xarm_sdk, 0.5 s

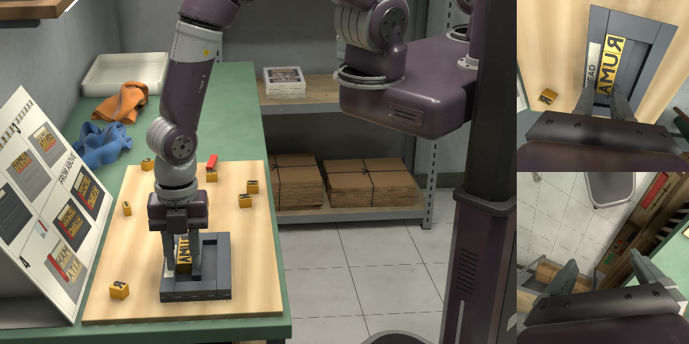R 330 -115 200, 0 0 -100, 0 100 0, 94. L 127 590 48, 0 -1 -100, -65 -76 1, 31. Base. Camera -659 1137 675, 66 -61 -44, -69 -73 -2
right.set_servo_cartesian([329.9, -115.0, 200.0, -179.9, -0.1, -180.0])
right.set_gripper_position(850)
left.set_servo_cartesian([126.7, 590.3, 47.5, 179.6, -0.3, -40.4])
left.set_gripper_position(276)
base.move(0.0, 0.0, 0.0)

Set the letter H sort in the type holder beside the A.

right.set_servo_cartesian([329.7, -114.9, 200.1, -180.0, -0.1, -180.0])
left.set_servo_cartesian([138.6, 563.8, 77.8, 179.7, -0.3, -40.9])
left.set_gripper_position(367)
base.move(0.0, -0.1, 0.0)
